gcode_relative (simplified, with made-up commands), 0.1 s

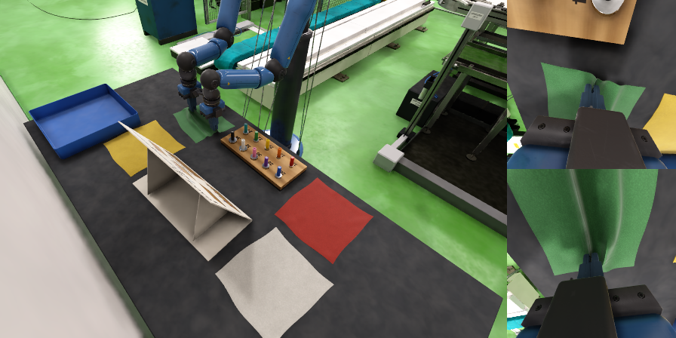R 528 14 24, 2 0 -100, 100 3 2, 3. L 523 189 25, 1 0 -100, 100 4 1, 2. Base. Camera 977 997 786, -43 -50 -75, -78 62 3

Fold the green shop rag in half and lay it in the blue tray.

T1 G91 G1 X0.3 Y0.1 Z10.3 A-0.2 B-1.1 C0.1 S0.0
T2 G91 G1 X0.4 Y0.4 Z10.5 A0.1 B-1.1 C0.2 S0.0
